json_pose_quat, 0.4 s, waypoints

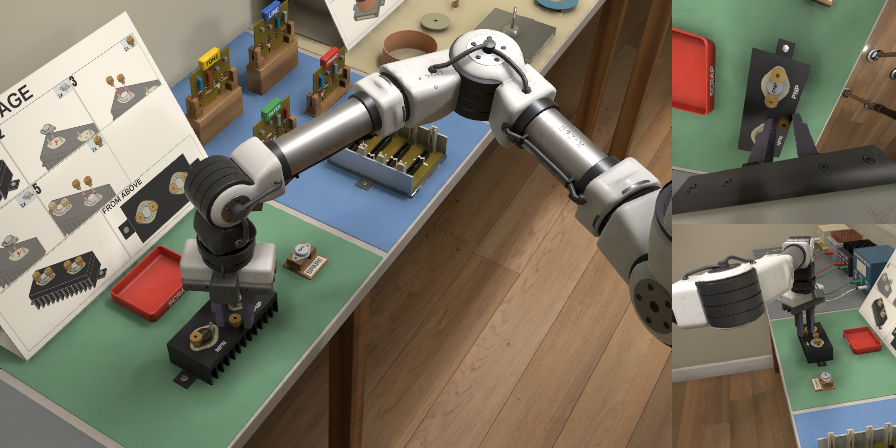R 690 268 61, 0 0 -100, -76 -65 0, 25. Base. Camera 78 721 984, 49 -51 -71, -72 -70 1
{"arm": {"position": [0.690, 0.268, 0.061], "rotation": [0.002, 0.907, -0.420, 0.002], "gripper": 0.025}, "base": [0.000, 0.000, 0.000]}

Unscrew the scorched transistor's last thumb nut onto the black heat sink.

{"arm": {"position": [0.691, 0.271, 0.076], "rotation": [0.002, 0.778, -0.628, 0.002]}}
